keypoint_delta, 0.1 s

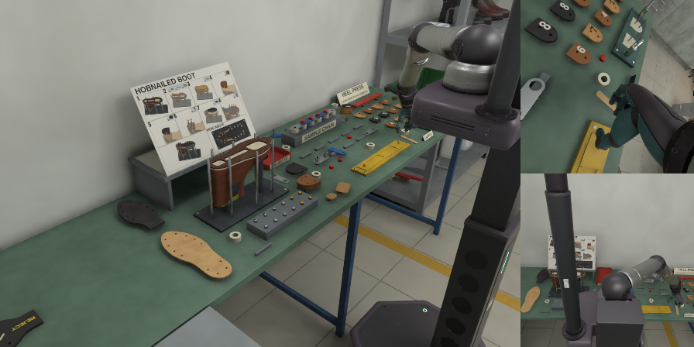R 633 799 1780, -22 96 -19, 74 28 61, 34, tips 16 12 117, 16 79 111, 6 44 74, -10 40 66, -22 39 59. Base. Camera 846, 0 49 87, 100 0 0

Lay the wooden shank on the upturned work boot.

R509492495538520537527498520t500509489i501490497m500500500r500500500l500500500 B500500500
